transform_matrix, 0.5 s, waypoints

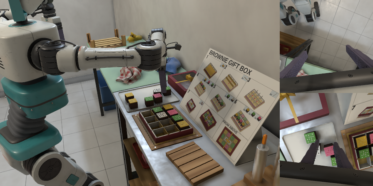R 527 -309 72, 4 -6 -100, -81 -59 0, 47. L 330 290 237, 0 0 -100, 0 100 0, 128. Base. Camera -307 -999 620, 62 64 -47, 69 -72 -8
right matrix: 0.591 -0.806 0.041 0.527 -0.804 -0.592 -0.059 -0.309 0.072 0.002 -0.997 0.072; gripper: 0.047
left matrix: -1.000 0.000 -0.001 0.330 0.000 1.000 -0.001 0.290 0.001 -0.001 -1.000 0.237; gripper: 0.128
base: 0.000 0.000 0.000

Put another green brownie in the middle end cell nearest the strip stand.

right matrix: 0.845 -0.535 -0.002 0.580 -0.535 -0.845 0.003 -0.282 -0.003 -0.001 -1.000 0.070
left matrix: -1.000 0.000 -0.002 0.330 0.000 1.000 -0.002 0.291 0.002 -0.002 -1.000 0.237
